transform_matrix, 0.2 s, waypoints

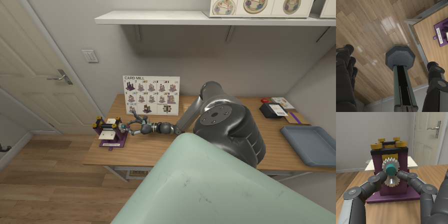R 533 -242 122, 84 54 -1, 54 -84 0, 17, tips 0 -18 145, 23 100 131, 0 17 146, -23 103 129. L 594 191 373, 0 0 -100, 0 -100 0, 126, tips 0 76 145, 23 -74 147, 0 -74 147, -23 -74 147. Base. Head -54 48. Camera 102 -65 702, 39 -54 -75, -81 -59 0
right matrix: 0.003 0.544 0.839 0.533 0.004 -0.839 0.544 -0.242 1.000 0.001 -0.005 0.122; gripper: 0.017; thumb: 0.000 -0.018 0.145; index: 0.023 0.100 0.131; middle: 0.000 0.017 0.146; ring: -0.023 0.103 0.129
left matrix: 1.000 0.000 -0.002 0.594 0.000 -1.000 0.002 0.191 -0.002 -0.002 -1.000 0.373; gripper: 0.126; thumb: 0.000 0.076 0.145; index: 0.023 -0.074 0.147; middle: 0.000 -0.074 0.147; ring: -0.023 -0.074 0.147
base: 0.000 0.000 0.000
head: -0.937 0.838

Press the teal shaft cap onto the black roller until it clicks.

right matrix: 0.004 0.545 0.838 0.533 0.004 -0.839 0.545 -0.242 1.000 0.001 -0.006 0.121; gripper: 0.010; thumb: 0.000 -0.014 0.145; index: 0.023 0.103 0.129; middle: 0.000 0.013 0.146
left matrix: 1.000 0.000 -0.002 0.594 0.000 -1.000 0.001 0.191 -0.002 -0.001 -1.000 0.373
